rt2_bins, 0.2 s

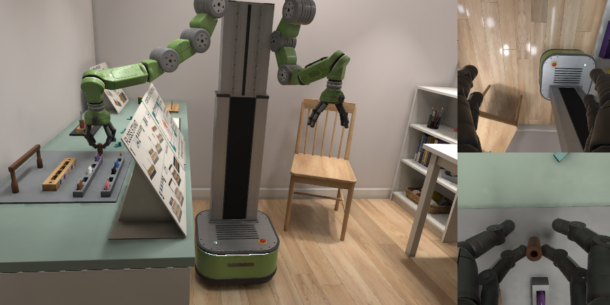R 318 -639 55, -20 0 -98, -2 100 0, 43, tips 18 -29 147, 18 29 147, -18 16 148, -18 -15 148. L 352 294 168, 0 0 -100, 0 -100 0, 126, tips 18 74 147, 18 -74 147, -18 -74 147, -18 74 147. Base. Camera 1679 -318 502, -93 14 -33, 13 99 6

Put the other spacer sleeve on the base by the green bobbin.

0 129 128 142 128 128 128 169 128 128 128 128 128 128 128 128 128 128 128 128 128 128 128 128 128 128 0 128 128 128 128 128 128 128 128 128 128 128 128 128 128 128
